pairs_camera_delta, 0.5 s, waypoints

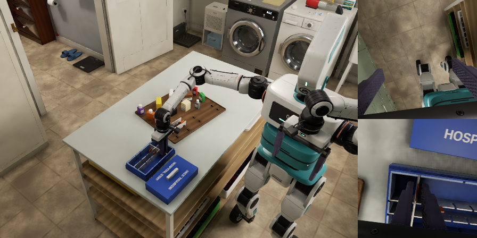R -83 175 1635, -1 75 66, -60 53 -60, 15. L 383 150 1012, -1 75 66, -68 -49 55, 128. Base. Camera 1259, 1 -75 -66

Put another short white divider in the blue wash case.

R: position x=+0 y=-13 z=-10 rotation rx=-0.1 ry=+0.2 rz=+0.1 grip=+1 | L: position x=+0 y=+0 z=+0
